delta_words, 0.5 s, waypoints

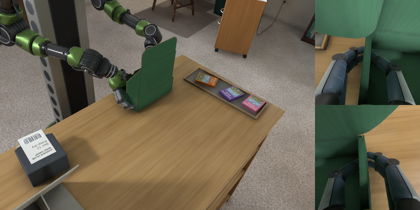R -41 719 753, 50 70 -51, -70 -1 -71, 3, tips 0 -15 142, 12 5 146, -12 5 146. L 104 718 909, 55 68 -49, -67 1 -74, 4, tips 0 9 145, 12 -12 147, -12 -12 147. Base. Camera 746, 6 68 73, 100 -9 0

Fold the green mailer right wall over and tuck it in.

R right 1 down 11 away 3 tipnear 2 tipright 1 open 5t500498500i500502500m500503500 L down 1 near 1 tipaway 0 open 7t500505500i500496500m500496500 B500500500
